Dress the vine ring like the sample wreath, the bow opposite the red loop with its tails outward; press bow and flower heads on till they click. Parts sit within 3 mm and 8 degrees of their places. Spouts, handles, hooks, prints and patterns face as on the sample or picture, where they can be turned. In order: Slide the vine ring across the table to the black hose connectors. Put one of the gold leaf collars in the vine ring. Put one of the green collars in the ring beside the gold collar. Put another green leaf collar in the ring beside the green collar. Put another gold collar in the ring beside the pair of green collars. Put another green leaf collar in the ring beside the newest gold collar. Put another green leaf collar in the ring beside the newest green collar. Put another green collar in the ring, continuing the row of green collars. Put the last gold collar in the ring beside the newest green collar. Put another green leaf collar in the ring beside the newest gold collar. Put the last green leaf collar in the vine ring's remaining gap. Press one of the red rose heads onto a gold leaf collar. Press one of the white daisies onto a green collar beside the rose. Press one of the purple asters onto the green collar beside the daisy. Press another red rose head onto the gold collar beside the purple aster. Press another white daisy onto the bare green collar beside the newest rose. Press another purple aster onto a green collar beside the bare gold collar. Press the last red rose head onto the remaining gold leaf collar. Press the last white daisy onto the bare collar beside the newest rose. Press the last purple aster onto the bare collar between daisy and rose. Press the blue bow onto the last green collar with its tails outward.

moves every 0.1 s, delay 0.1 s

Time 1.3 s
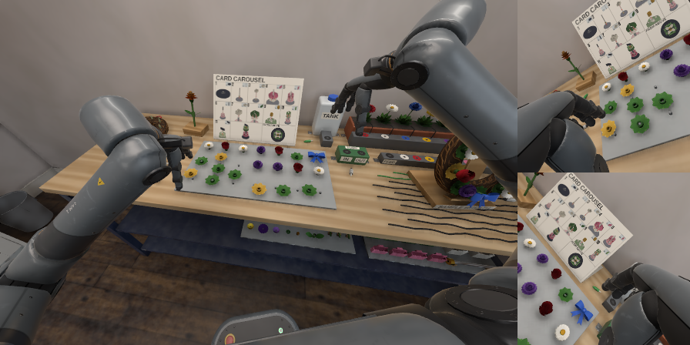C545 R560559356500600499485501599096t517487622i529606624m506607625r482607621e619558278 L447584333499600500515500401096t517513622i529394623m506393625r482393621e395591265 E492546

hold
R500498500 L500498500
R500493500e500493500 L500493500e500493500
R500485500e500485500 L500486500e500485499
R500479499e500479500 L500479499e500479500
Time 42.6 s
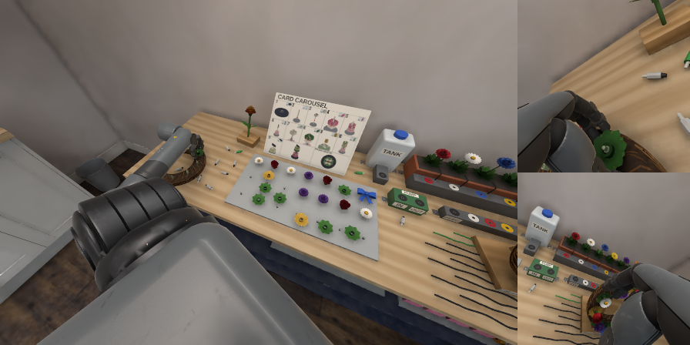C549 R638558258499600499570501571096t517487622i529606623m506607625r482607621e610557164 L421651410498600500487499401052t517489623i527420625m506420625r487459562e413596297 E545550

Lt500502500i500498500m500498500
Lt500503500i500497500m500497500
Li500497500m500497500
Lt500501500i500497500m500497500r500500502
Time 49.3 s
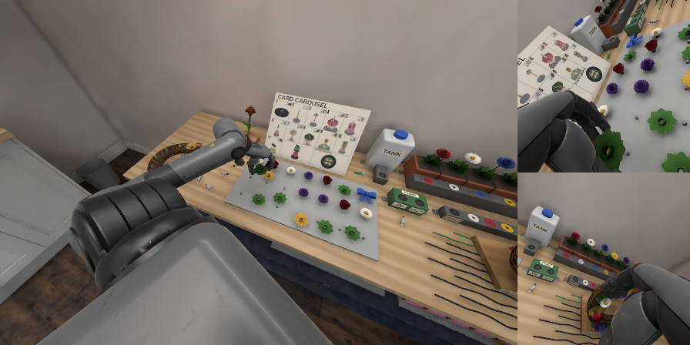C549 R638558258499600499570501571096t517487622i529606623m506607625r482607621e610557164 L500625362499600501409499458050t517487624i526421625m506421624r487459562e409592298 E545550

L459474518500494500500
L455482520500494501500
L453491521500493501500
L452496521500493500500
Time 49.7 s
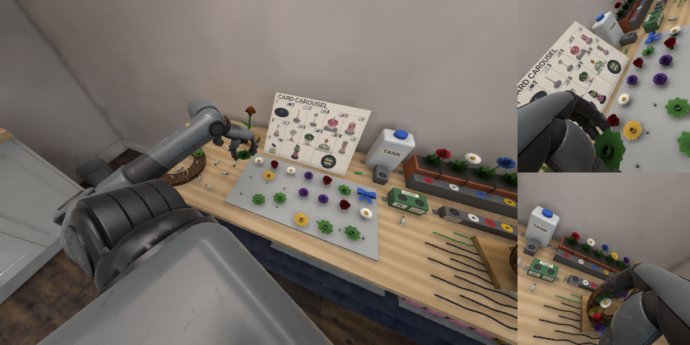C549 R638558258499600499570501571096t517487622i529606623m506607625r482607621e611557164 L480612370498600501414499449050t517487624i526421625m506421624r487459562e405588293 E545550

L451499521500493500500
L452500521500494501500
L452501522500494501500
L452501522500493500500
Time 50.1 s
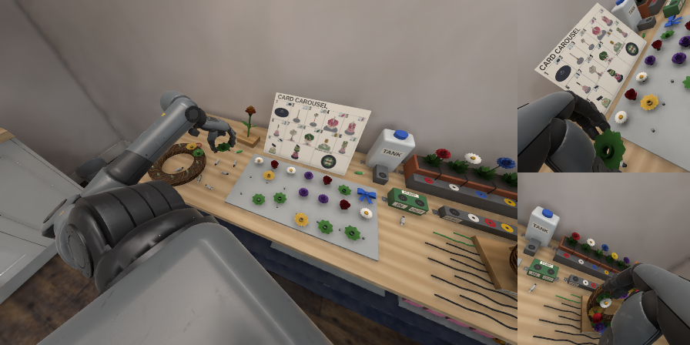C549 R638558258499600499570501571096t517487622i529606623m506607625r482607621e611557164 L462612378499600500419499442050t517487624i526421625m506421624r487459562e403588289 E545550

L452503521500493500500
L453506521500494501500
L454513521500494501500
L457520519501495500500
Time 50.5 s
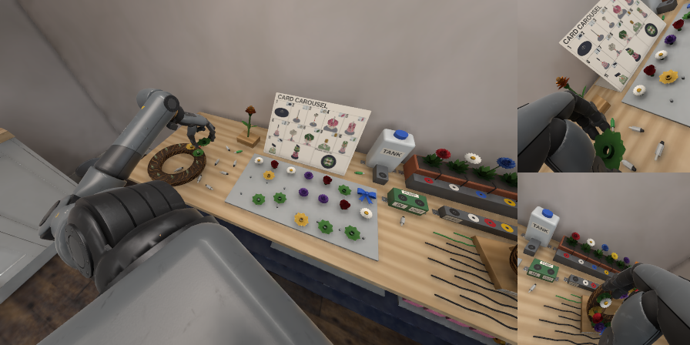C549 R638558258499600499570501571096t517487622i529606623m506607625r482607621e611557164 L438614388498600500426499433050t517487624i526421625m506421624r487459562e403587290 E545550

L463530516501495500500
L471537513500495501500
L482538509500496501500
L490534505501497500500
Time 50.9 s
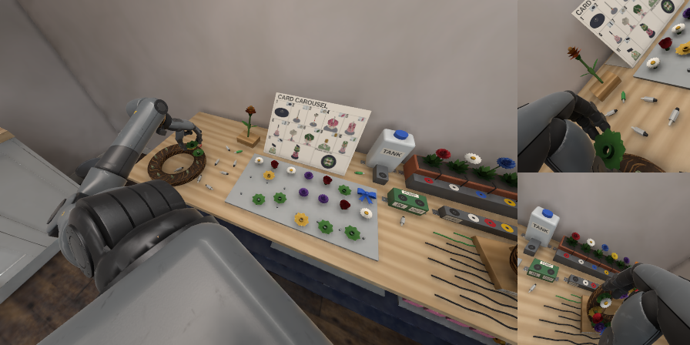C549 R638558258499600499570501571096t517487622i529606623m506607625r482607621e611557164 L423628395498600499431498428050t517487624i526421625m506421624r487459562e405590292 E545550

L496526502501498500500
L499517500
L501508499500499501500
Lt499496499m500501500r500500499
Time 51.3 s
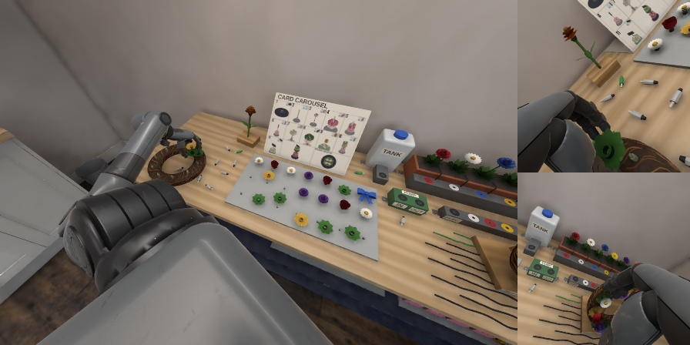C549 R638558258499600499570501571096t517487622i529606623m506607625r482607621e611557164 L421638395499600500432499426050t517487624i526421625m506421624r487459562e407592291 E545550

L500500500
hold
hold
L503504498
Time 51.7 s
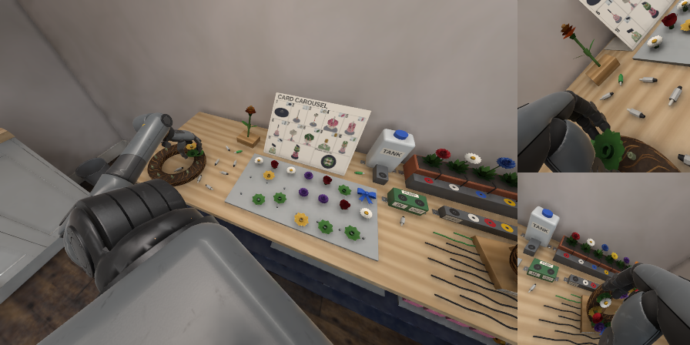C549 R638558258499600499570501571096t517487622i529606623m506607625r482607621e610557164 L421638395498600500433498426050t516487623i526421625m506420624r487459561e407592291 E545550

L505510496
L505517495
L504520495t501496500
L503518497
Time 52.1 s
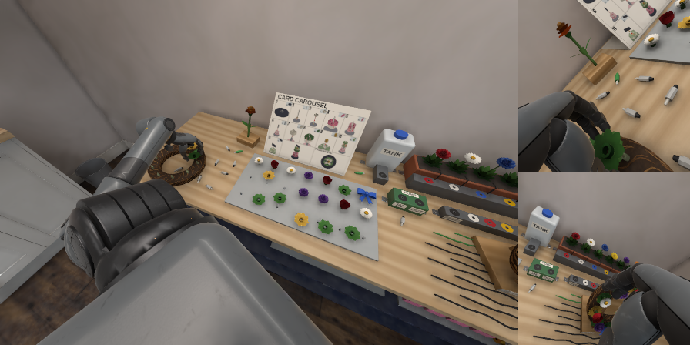C549 R638558258499600499570501571096t517487622i529606623m506607625r482607621e610557164 L423642394498600500433498426050t516487623i526421625m506420624r487459561e408594290 E545550

L501515499
L500513500
L500511500t501497500
L500506500t500499500i500501500m500501500
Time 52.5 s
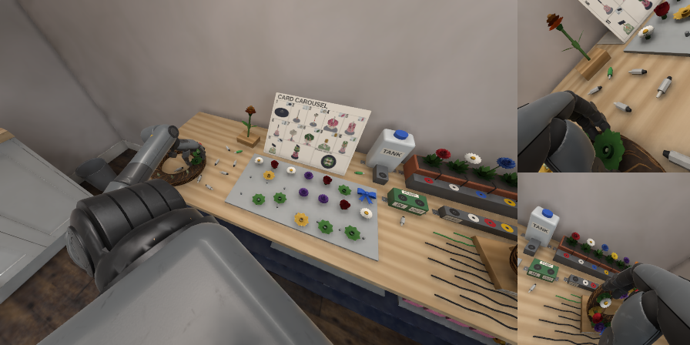C549 R638558258499600499570501571096t517487622i529606623m506607625r482607621e611557164 L423649393498600500433498426050t516487623i526421625m506420624r487459561e409596289 E545550

Lt500501500i500499500m500499500
Lt500501500i500498500m500498500
Lt500502500i500498500m500497500
Lt500503500i500497500m500497500
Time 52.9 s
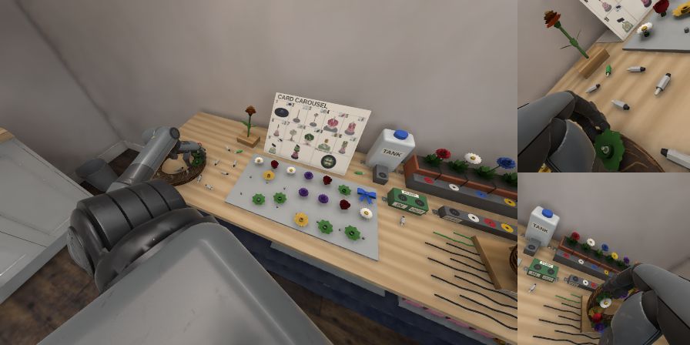C549 R638558258499600499570501571096t517487622i529606623m506607625r482607621e611557164 L423651393498600500433498426053t516488623i527419625m506419624r487459561e410596289 E545550

Lt500503500i500496500m500497500
Lr500501503
Lr500501504
Lr500500504
